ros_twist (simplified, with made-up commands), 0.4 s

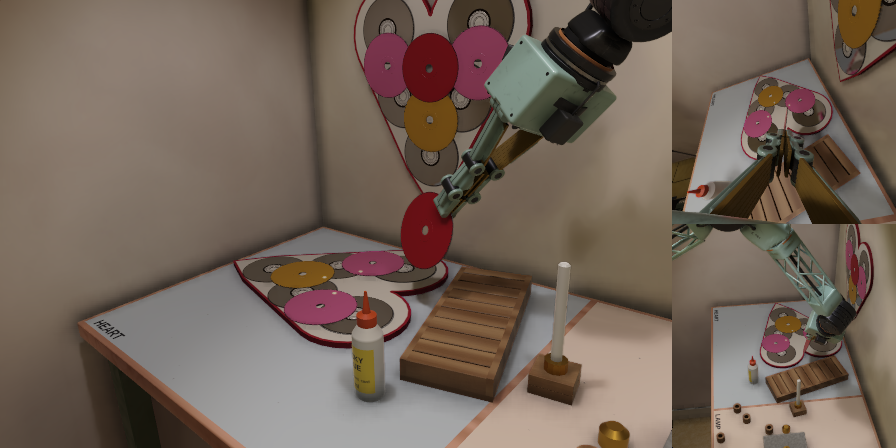R 828 69 184, -8 63 -77, 90 -29 -33, 0. Camera 192 -330 411, 67 67 -32, 69 -72 -6

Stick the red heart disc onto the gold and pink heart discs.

twist: {linear: {x: -0.023, y: 0.081, z: -0.021}, angular: {x: 0.09, y: 0.33, z: -0.64}}
gripper: {position: 0.000}
